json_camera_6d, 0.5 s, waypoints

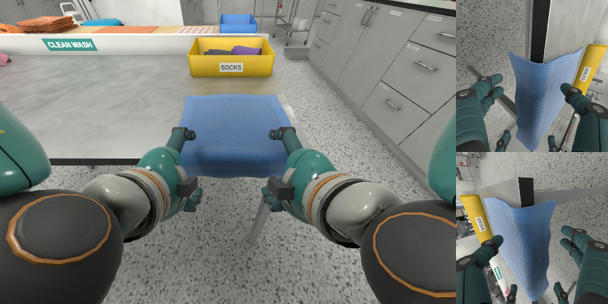R 87 24 304, -9 -15 98, 0 99 15, 94, tips 0 -56 145, 12 55 147, -12 55 147. L -71 25 306, 9 -13 99, 0 -99 -13, 94, tips 0 56 146, 12 -55 147, -12 -55 146. Base. Head 0 48. Camera 1036, 0 -67 -74
{"right": {"position": [0.087, 0.024, 0.304], "rotation": [0.996, -0.016, 0.092, 0.002, 0.988, 0.153], "gripper": 0.094, "thumb": [0.000, -0.056, 0.145], "index": [0.012, 0.055, 0.147], "middle": [-0.012, 0.055, 0.147]}, "left": {"position": [-0.071, 0.025, 0.306], "rotation": [-0.996, -0.008, 0.094, -0.004, -0.992, -0.125], "gripper": 0.094, "thumb": [0.000, 0.056, 0.146], "index": [0.012, -0.055, 0.147], "middle": [-0.012, -0.055, 0.146]}, "base": [0.000, 0.000, 0.000], "head": [0.000, 0.836]}

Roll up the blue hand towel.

{"right": {"position": [0.087, 0.023, 0.314], "rotation": [0.994, -0.016, 0.104, 0.000, 0.988, 0.151], "gripper": 0.094, "thumb": [0.000, -0.057, 0.146], "index": [0.012, 0.055, 0.147], "middle": [-0.012, 0.055, 0.147]}, "left": {"position": [-0.071, 0.023, 0.316], "rotation": [-0.994, -0.010, 0.107, -0.004, -0.991, -0.130], "gripper": 0.094, "thumb": [0.000, 0.056, 0.146], "index": [0.012, -0.055, 0.147], "middle": [-0.012, -0.055, 0.147]}, "base": [0.000, 0.000, 0.000], "head": [-0.001, 0.836]}
